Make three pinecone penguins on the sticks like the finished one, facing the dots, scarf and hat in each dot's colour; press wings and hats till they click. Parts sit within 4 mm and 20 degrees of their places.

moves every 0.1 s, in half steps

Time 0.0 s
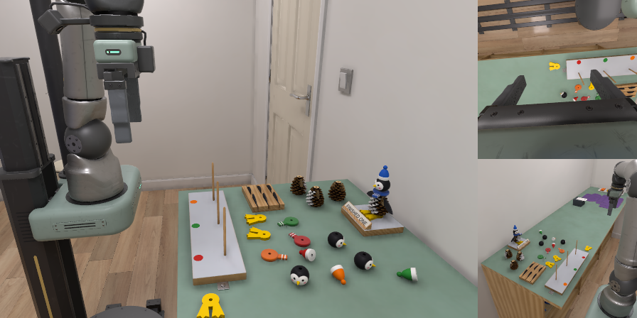C520 R458532371500600500483500599110e411468448

hold
R499500503
R500500504 B500498500
R499500509 B500496500
R498500512 B500494500
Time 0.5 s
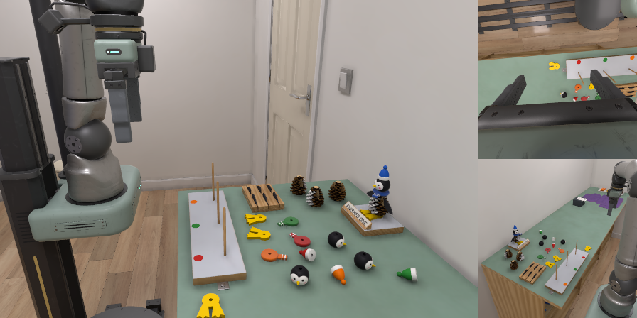C520 R458532371500600500483500599110e410467448

R496500517 B500492500
R497500519 B500490500
R496500521 B500488500
R497500523 B500487500
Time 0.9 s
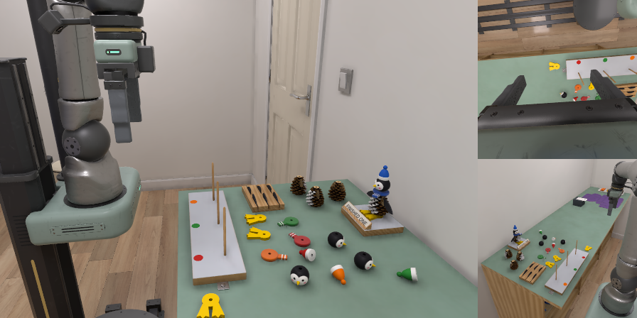C520 R458532371500600500483500599110e407467446

R496500526 B500487500
R495500528 B500486499
R495498530 B500485499
R495500530 B500484500
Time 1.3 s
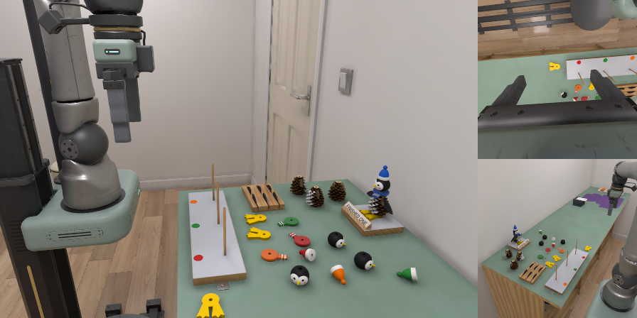C520 R458531371500600500484500599110e401466442

R495500530 B500485500
R495500528 B500485500
R495500530 B500485500
R496500528 B500486500
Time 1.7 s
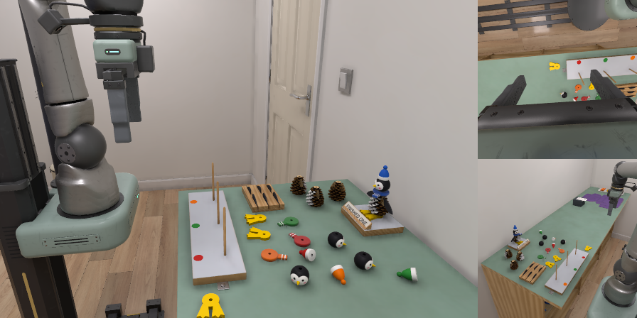C520 R458532371500600500484500599110e396466437

R496500526 B500487500
R495500524 B500488500
R495500519 B500489500
R497500519 B500491500
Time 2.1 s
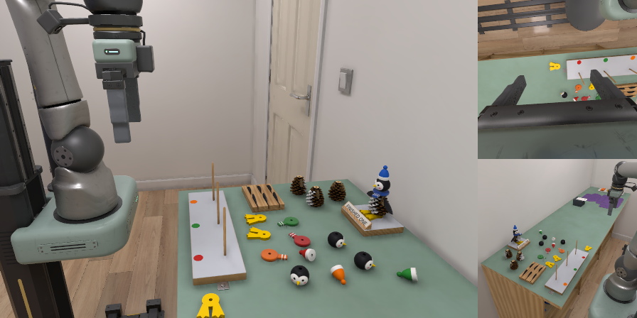C520 R458532371500600500484500599110e392467433

R499500513 B500493500
R499500509 B500495499
R499500507 B500497499
hold
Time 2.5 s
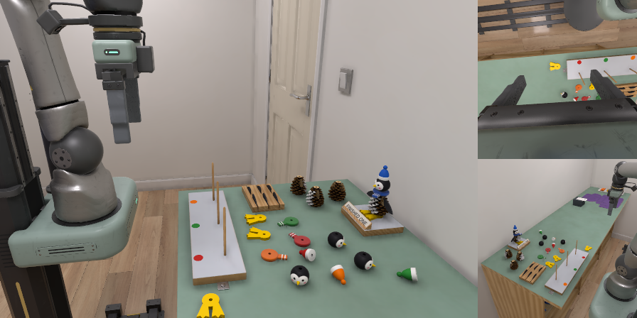C520 R458532370500600500484500599110e390467431

hold
hold
hold
R510528502499494503460
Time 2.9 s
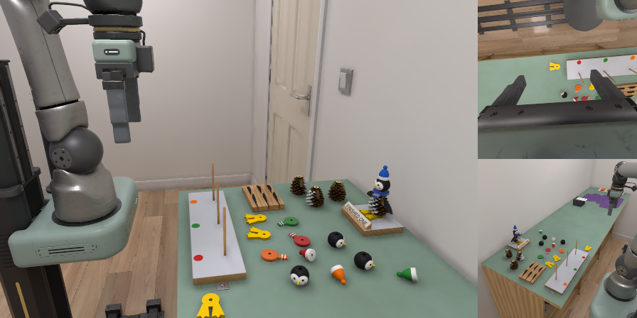C520 R458532371500600500483500599108e390467431

R520558502500486504460
R531578502498468510466
R533590501494450516500
R535596500492440517500
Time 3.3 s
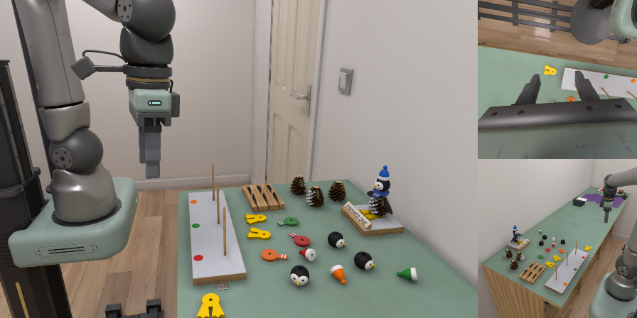C520 R465551371491599495455500589058e400466429

R535596500489438515500
R535594500487438514500
R537594500487440514500
R536594498484440513500
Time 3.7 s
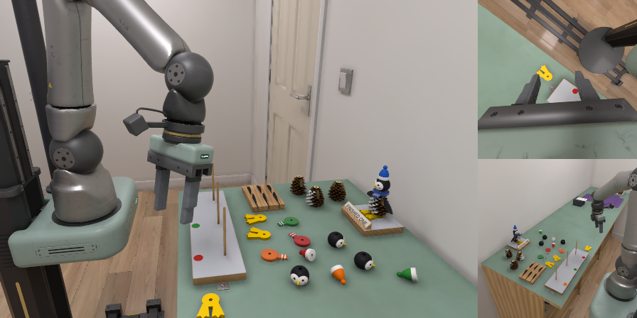C520 R472569371485597482423500563058e417467427

R539594499482438510500
R540592498481438506500
R542592497482442503500
R541590500486454502500
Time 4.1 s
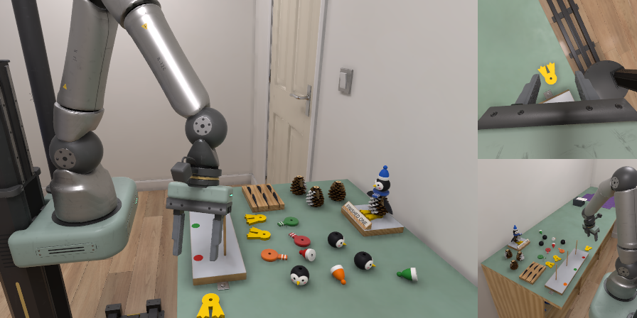C520 R482593371493592462401500517058e433471428

R538582501489468500500
R527560502493484499500
R513536501497496499500
R506516500
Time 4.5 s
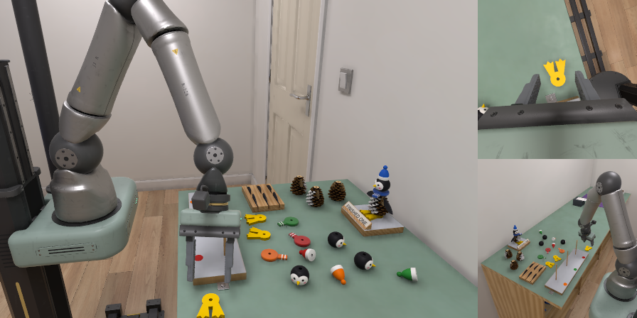C520 R486605371497591458400500506058e448478430

hold
hold
hold
R500524500
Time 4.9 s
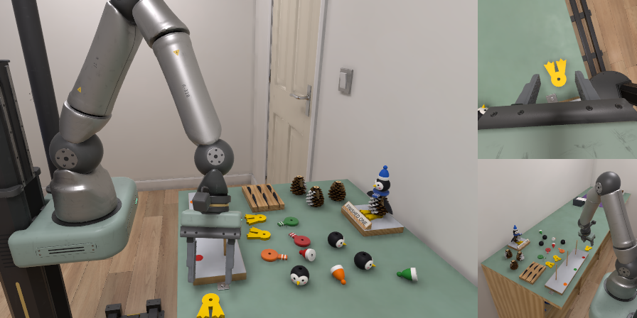C520 R487606371498591458400500506058e449478429

R501548502
R501552502
R498542501
R498532501
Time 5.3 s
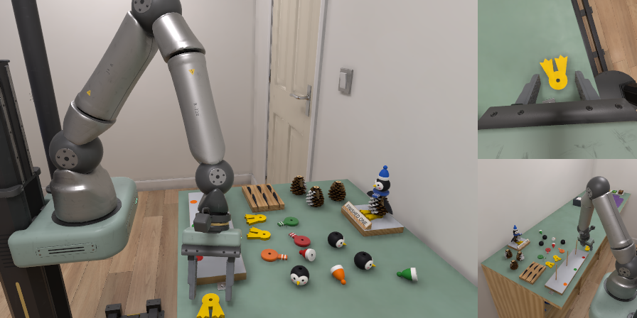C520 R487616371497591458400500506058e458484431

R500524500
R500512500
hold
hold
R500502500500500500460
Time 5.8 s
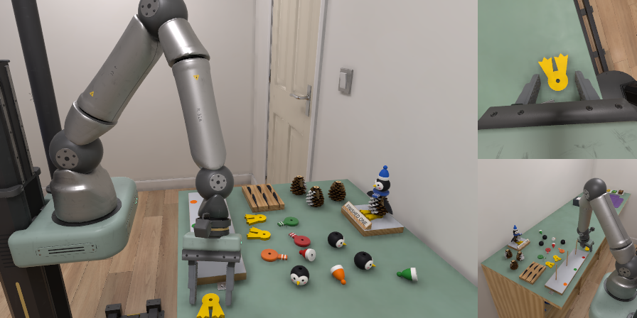C520 R487618371497591458400500506058e461486431

R500502500500500500460
R500502500500500500460
R500502500500500500490
R501488502500502500490
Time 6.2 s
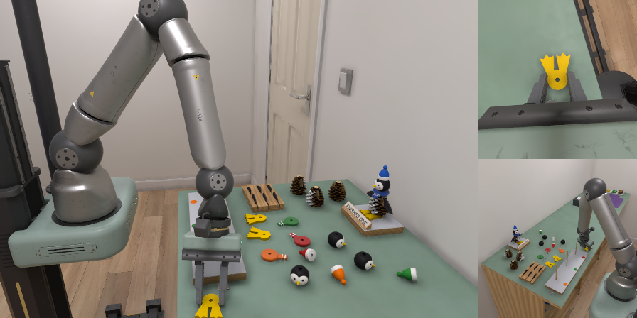C520 R487618371497590458400500506033e461486431

R501460508500504500490
R502436514500520500500
R501428523500544500500
R502432530500560500500
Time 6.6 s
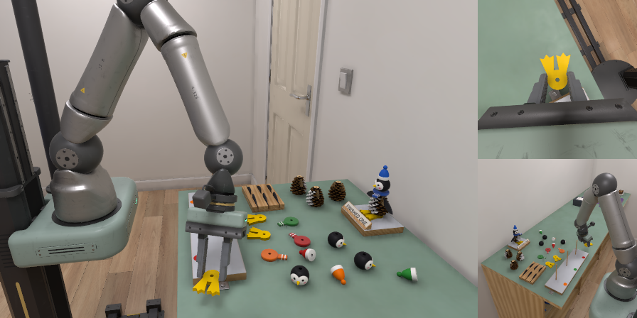C520 R487604375488590459404501529033e451479431

R501438532501564502500
R503442533501566502500
R504442535500566500500
R502440536500566500500
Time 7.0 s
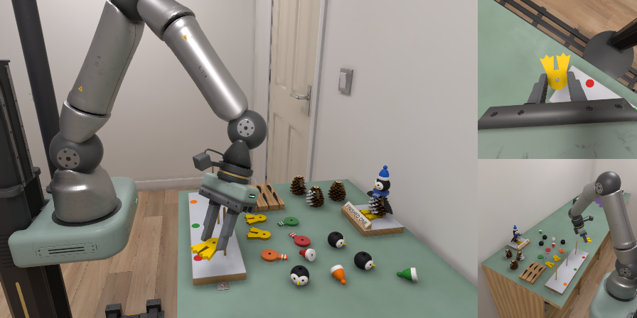C520 R488591383470591470431501572033e447477433

R502442536500566500500
R505446537501564502500e499500509
R507446543501564502500e500500511
R511458552500562500500
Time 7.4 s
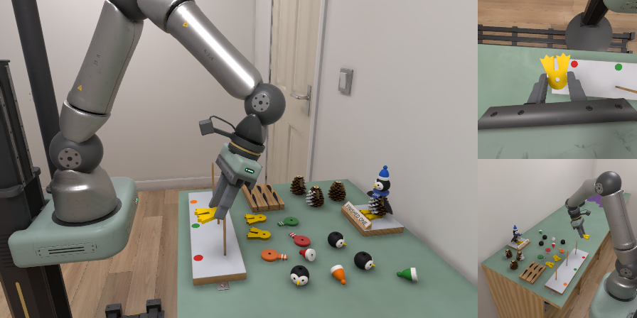C520 R489578392459591489475501597033e446477435

R512478560500554500500
R513498555503536501500
R509514537502516499500
R505520517500504500500
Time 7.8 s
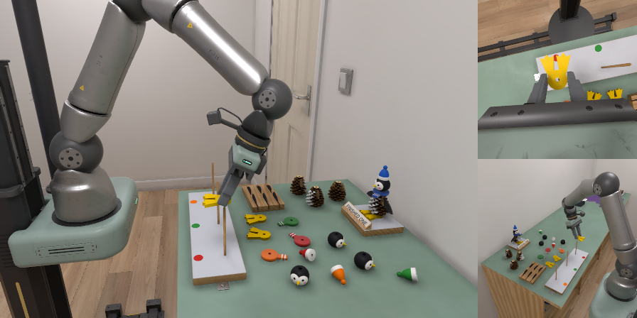C520 R491579403458591499497500600033e447477437

R500516506
R500510500
hold
hold
R500500500
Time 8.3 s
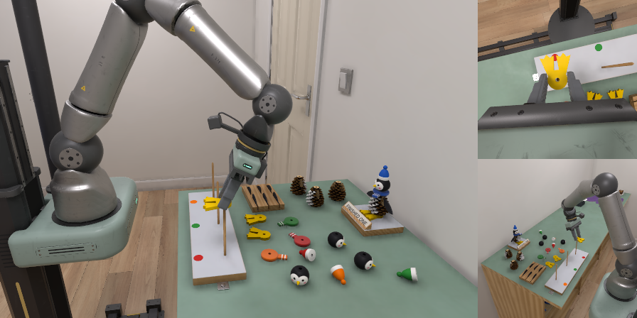C520 R491580403458591499497500600033e448478437

hold
R500500500500496500500
R502500499500490500500
R503500501500488500500
R503502501500486500500
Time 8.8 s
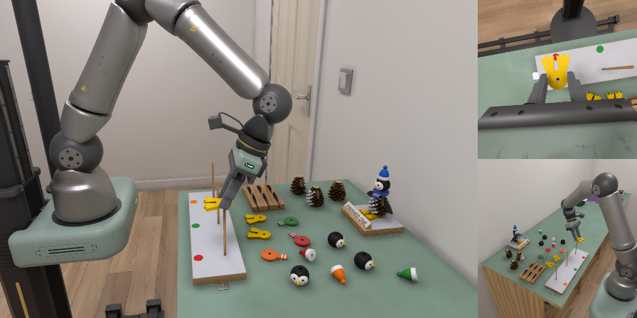C520 R492581403458591496491500600033e448478438

R500502500500488500500
R500504500
R500508500
R500512500
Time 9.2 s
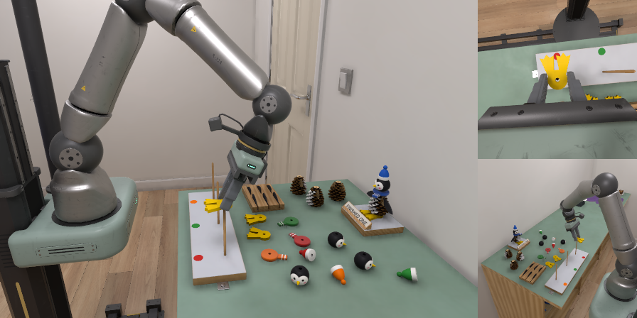C520 R492582403458591494486500599033e448478438

R500528500
R500552500
R502570499
R500574500
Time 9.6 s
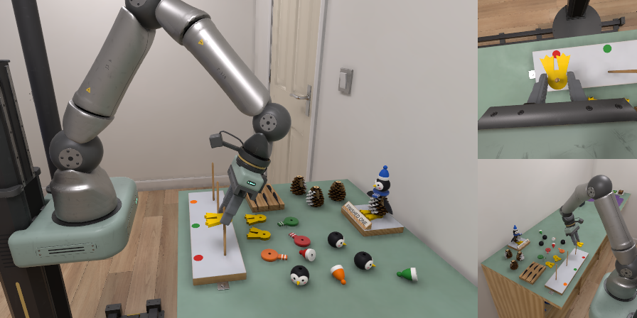C520 R492592403458590494486500599033e454482438

R500574500
R500572500
R500564500
R500548500
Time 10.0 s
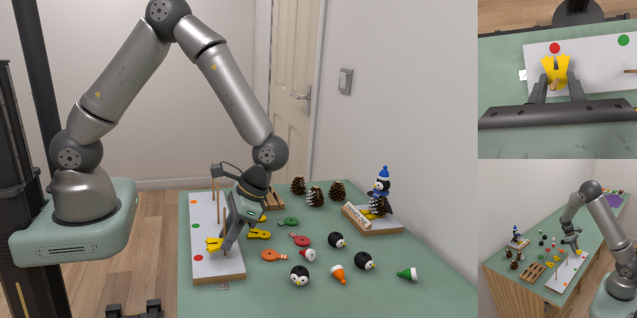C520 R492608403458590494486500599033e464488438

R500532500
R500518500
R500508500
hold
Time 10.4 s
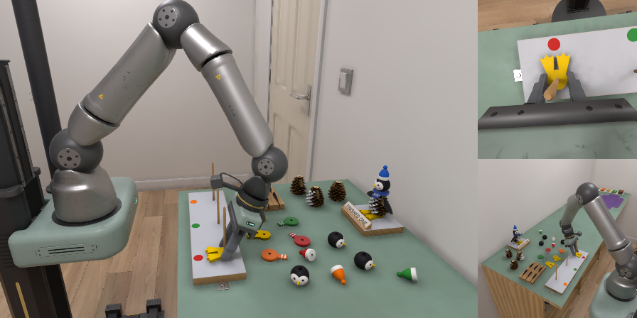C520 R492613403458591494486500599033e467491438

hold
R500500500
hold
R500500500500500500519
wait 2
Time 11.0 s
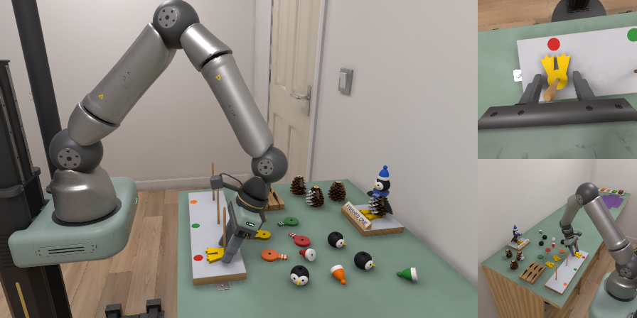C520 R492613403458591494486500599052e467491438

hold
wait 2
R510474509500500500506
R524452525500506500500e482486519
R551460554499528503500
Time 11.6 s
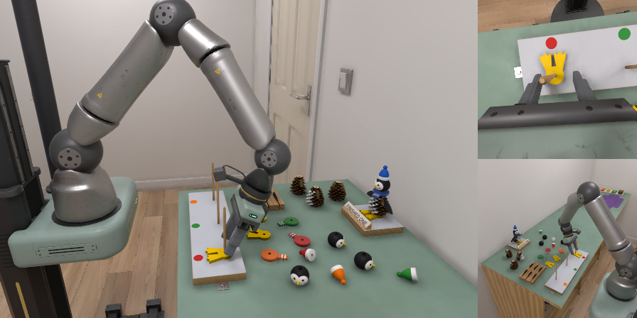C520 R494607405458591495488500599052e464489440

R578482582500550506500
R586494590501558508500
R579496584502552506500
R559498562502532504500
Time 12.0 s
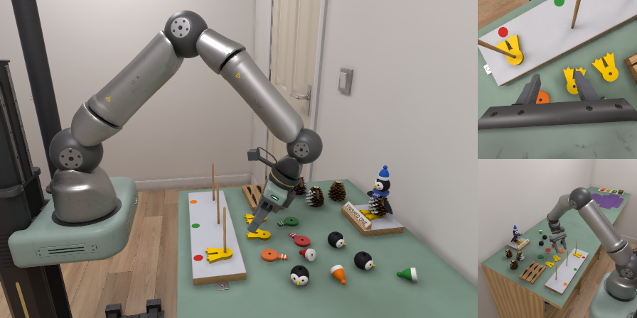C520 R512604424455589512526500597058e472497444

R535500535
R515502515
R504502505
hold
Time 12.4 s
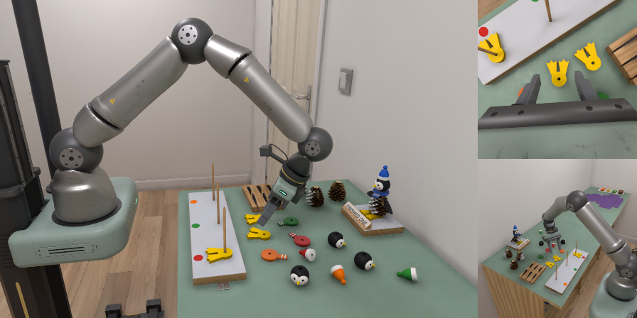C520 R516605428455588514531500595058e474499445

hold
R498524501
R498548501
R498552501500498500500
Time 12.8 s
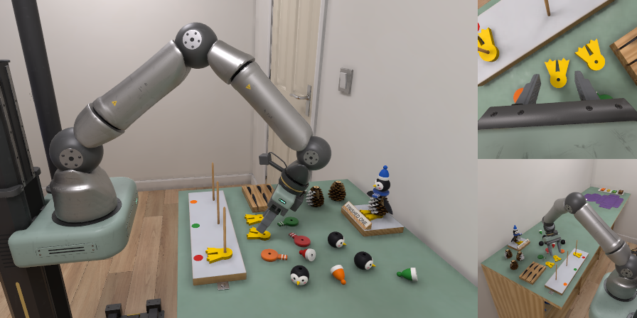C520 R516611429455588514531500595058e476502445

R498544501
R498534501
R500524500
R500512500
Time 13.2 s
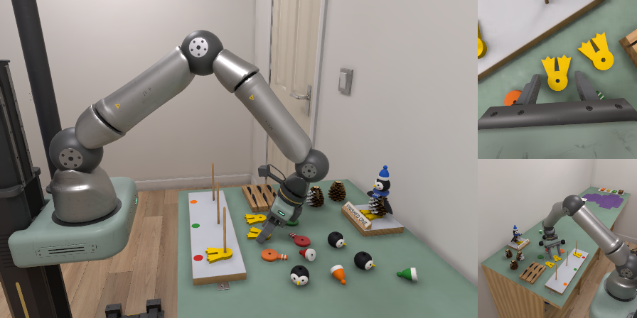C520 R516618429455588514530500595058e479506445

hold
hold
R500500500500500500460
R500500500500500500460
R500500500500500500460
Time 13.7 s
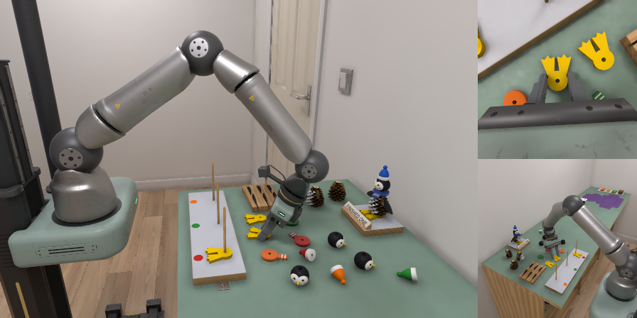C520 R516618429455588514530500595033e479506445

R500500500499500498490
R500494500500500500490
R498470501500500500490
R494442500500498500500
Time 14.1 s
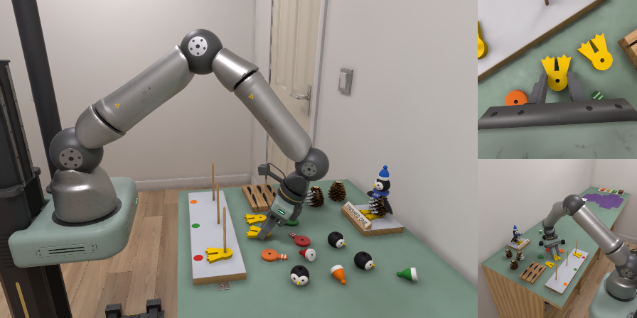C520 R516615429455588514530500595033e478504445

R477416503500482500500
R466402506500462500500
R454398509501448502500e427434522
R447402507499442503500
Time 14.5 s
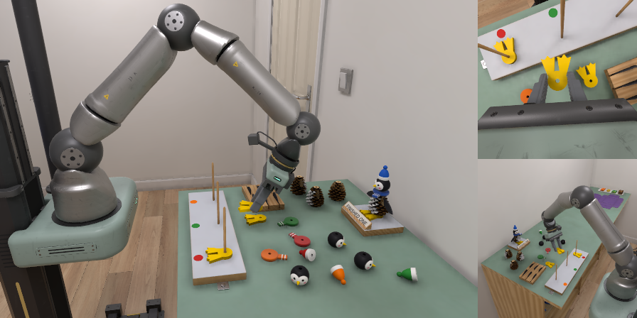C520 R509595430454589503505500600033e465490448

R440406512499456503500
R431414516498476501500
R423444519500490500500
R424478521501496502500
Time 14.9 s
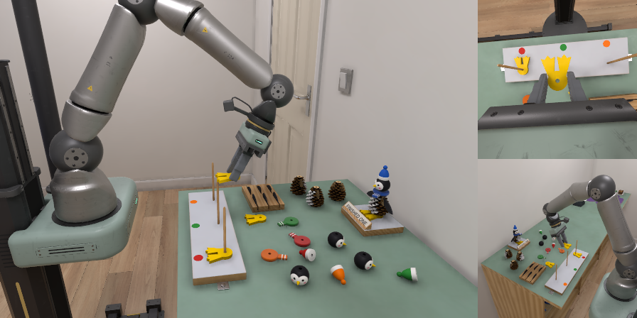C520 R493577433455589491482500598033e444477447

R448504516
R472518510
R489518505
R498512501
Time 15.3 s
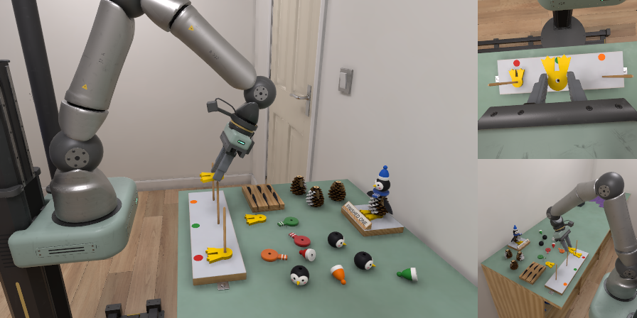C520 R485580436454588491482500598033e440475446

R500506500
hold
hold
hold
R501502502
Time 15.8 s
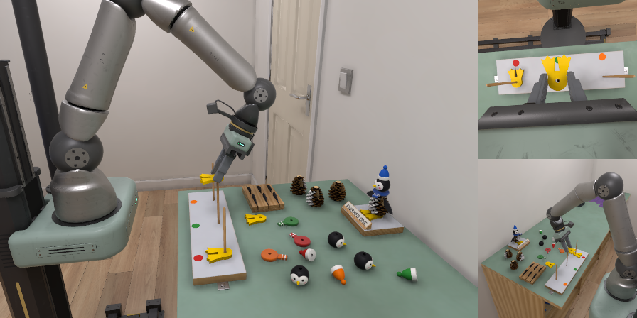C520 R485580436454588491482500598033e440475447

R503502501
R503504501
R500506500
R500510500
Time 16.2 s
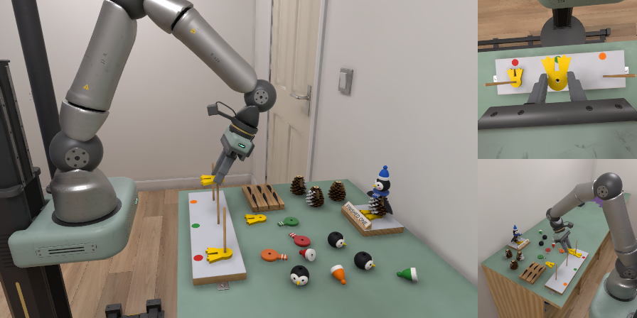C520 R486581436454588491482500598033e441475447

R500516500
R500540500
R500564500
R500574500
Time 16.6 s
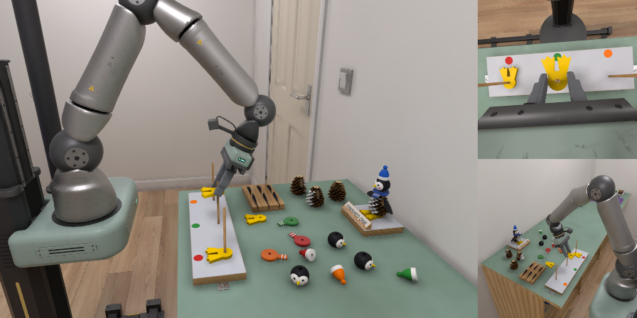C520 R486592436453588491482500598033e446478449

R500572500
R500572500
R502570499
R502556499
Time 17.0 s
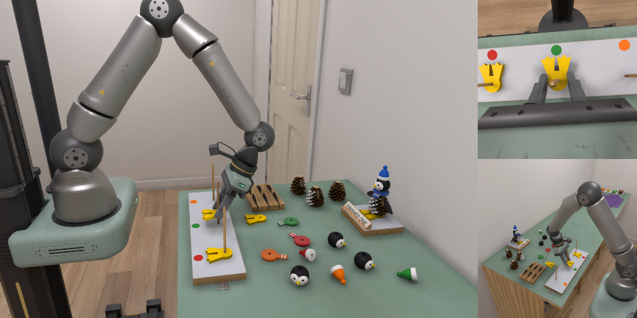C520 R486608436453588491482500598033e456485452

R500540500
R500524500
R500514500
hold
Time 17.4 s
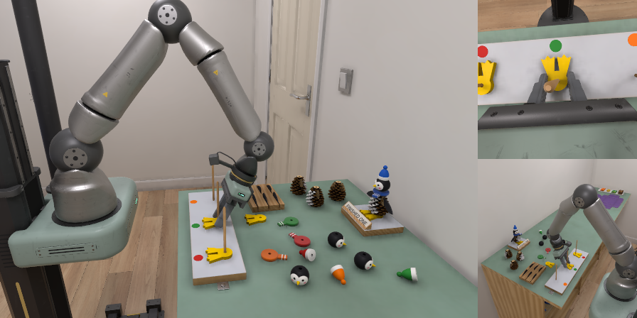C520 R486613436454588491482500598033e460488452

hold
hold
R500500500500500500519
hold
hold
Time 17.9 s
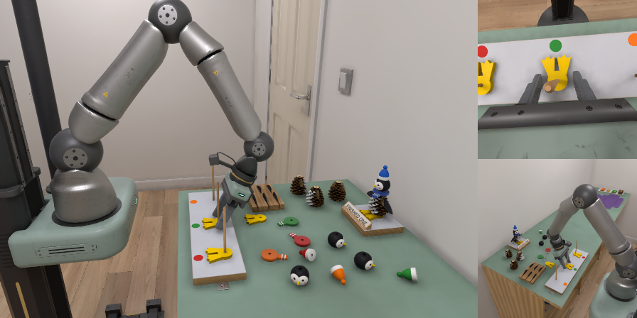C520 R486613436454588491482500598052e461488452

hold
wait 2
R509474505
R524452511
R559462527e504506516
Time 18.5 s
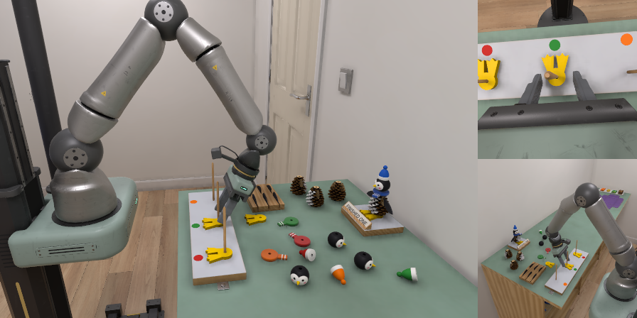C520 R488607437454588492482500598052e458486452

R594482543
R605492547500502500500
R593494541
R567498530
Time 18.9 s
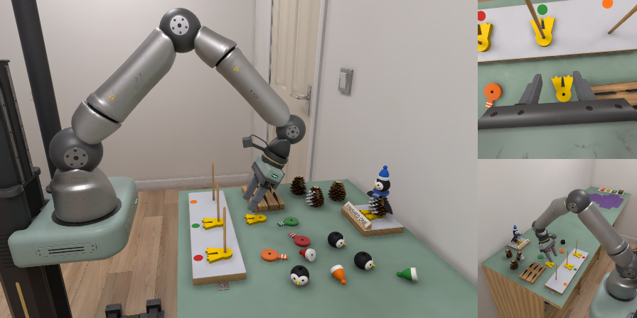C520 R509604446454588492483500598052e467495457

R541502520
R518500507
hold
hold
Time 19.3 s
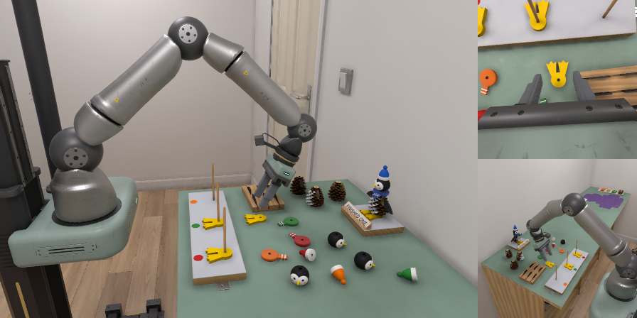C520 R515604449454588492483500598052e470498457

hold
R500526500500500500496
R500550500
R500554500
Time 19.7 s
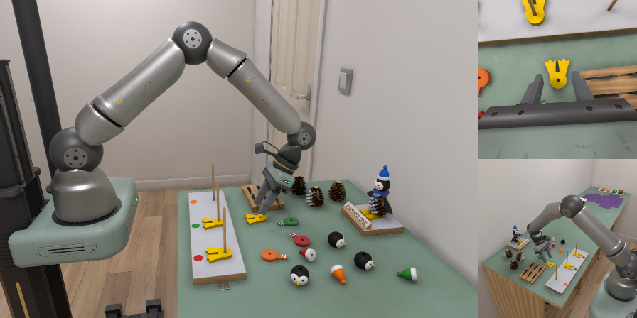C520 R515611449454588492483500599048e472501458

R500544500
R500534500
R500524500
hold
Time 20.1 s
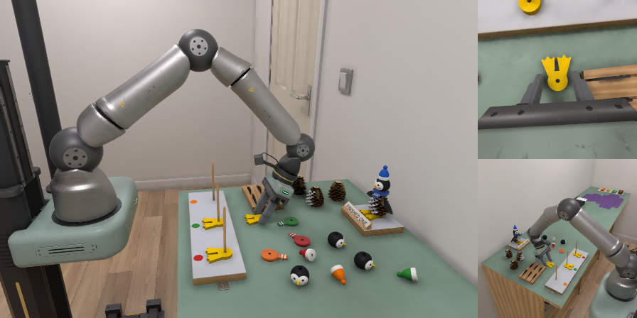C520 R515618449454588492483500598048e475505458

R500502500
R500500500
hold
R500500500500500500460
R500500500500500500460
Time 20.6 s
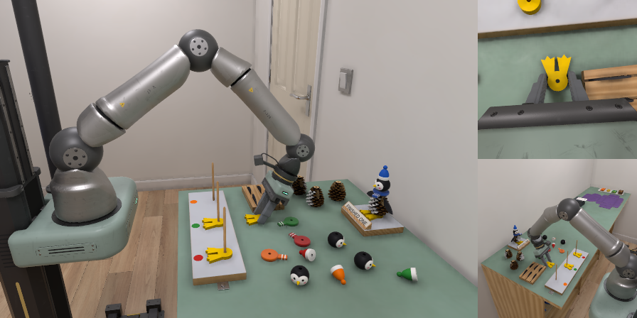C520 R515618449454588492483500598033e475505459

R500500500500500500464
hold
R498494501
R493470503
R484440509
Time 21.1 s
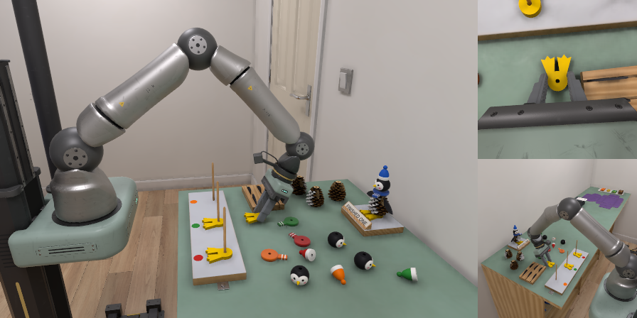C520 R514615449454588492483500598033e474503458

R465416519
R450402530
R440398534e418432502
R439400535
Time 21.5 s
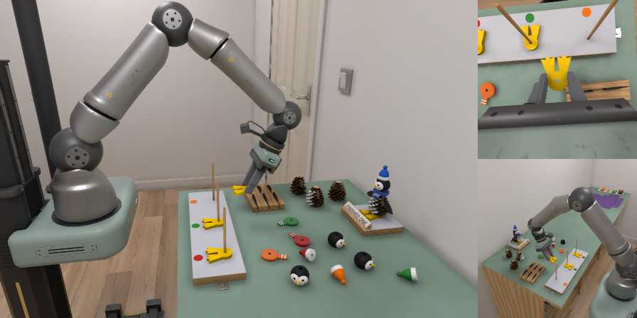C520 R504595455455589492483500598033e458488458

R434404539
R428414541
R423446544
R423480544
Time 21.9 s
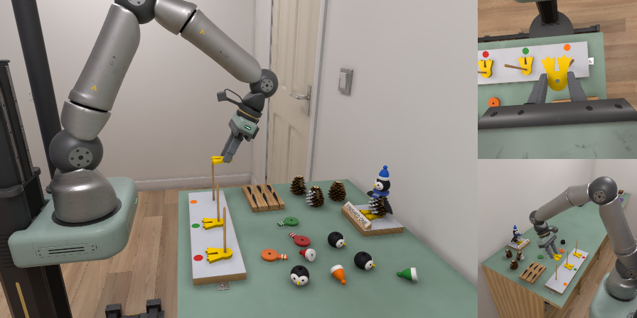C520 R488577464454589492483500598033e440477455

R444506532
R469518520
R489518509
R498512501
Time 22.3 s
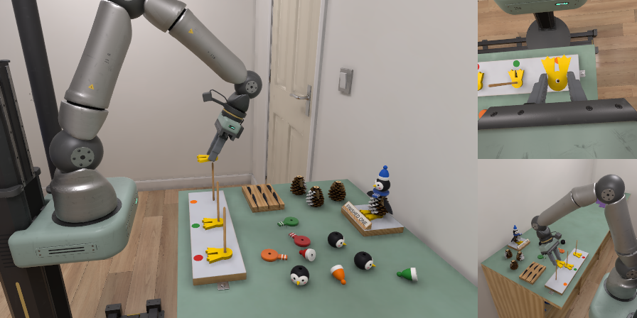C520 R480580469454588492483500598033e436475455

R502508499
hold
hold
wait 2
R502500499500498500500
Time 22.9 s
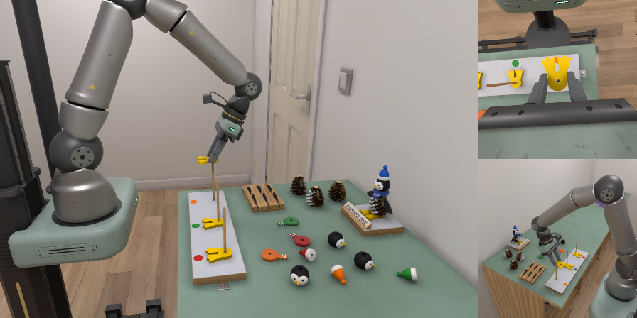C520 R480581469454588492483500598033e436475455

R502502499
R500506500
R500510500
R500516500
